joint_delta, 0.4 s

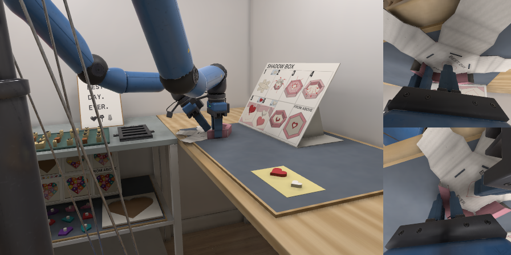R joints -6 24 70 0 -94 55, 576 -160 26, 0 0 -100, 75 66 0, 18. L joints -22 30 54 28 -62 -56, 616 -98 35, 21 -54 -82, 93 36 0, 0. Torso joints 716. Base. Camera -394 -588 307, 85 47 -23, 48 -88 -4

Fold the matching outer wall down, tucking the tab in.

R517535442499522270497 L501497513497490505500 B500500500
